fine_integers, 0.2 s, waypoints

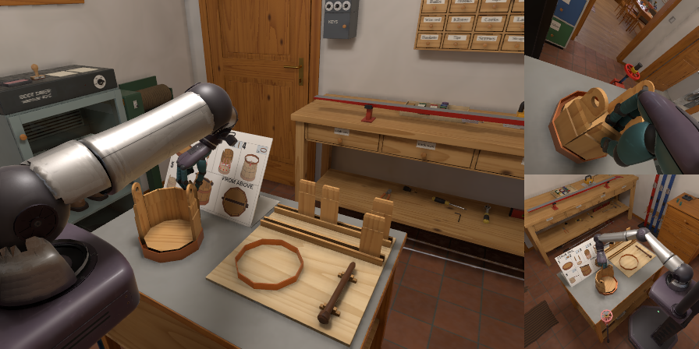R 559 205 169, -7 5 -100, -89 44 9, 4, tips 15 37 123, 23 56 125, 6 55 125, -10 43 56, -22 42 51. Base. Camera -78 -475 669, 74 49 -46, 54 -84 -3
55919,20517,16862,16358,-26387,-1318,395,1526,3668,12350,2335,5600,12487,584,5526,12521,-1023,4287,5560,-2213,4215,5108,0,0,0

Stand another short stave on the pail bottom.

55806,20566,16408,16372,-26402,-1267,0,1625,5416,11704,2169,4738,12185,508,4524,12018,-1035,4306,5524,-2172,4221,5125,9,21,3
